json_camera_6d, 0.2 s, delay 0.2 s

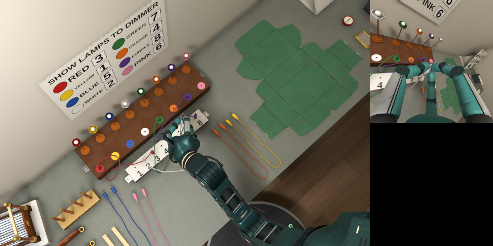R -7 -6 1242, -4 -72 69, 96 -21 -16, 7, tips 0 -13 152, 8 4 151, -12 7 153. Base. Camera 2211, 0 -30 -96
{"arm": {"position": [-0.007, -0.006, 1.242], "rotation": [-0.259, -0.660, -0.706, 0.965, -0.209, -0.159], "gripper": 0.007, "thumb": [0.000, -0.013, 0.152], "index": [0.008, 0.004, 0.151], "middle": [-0.012, 0.007, 0.153]}, "base": [0.000, 0.000, 0.000]}

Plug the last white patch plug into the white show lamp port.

{"arm": {"position": [-0.096, 0.018, 1.202], "rotation": [-0.407, -0.467, -0.785, 0.846, -0.517, -0.131], "gripper": 0.000, "thumb": [0.000, -0.010, 0.151], "index": [0.008, 0.004, 0.151], "middle": [-0.009, 0.005, 0.151]}, "base": [0.000, 0.000, 0.000]}
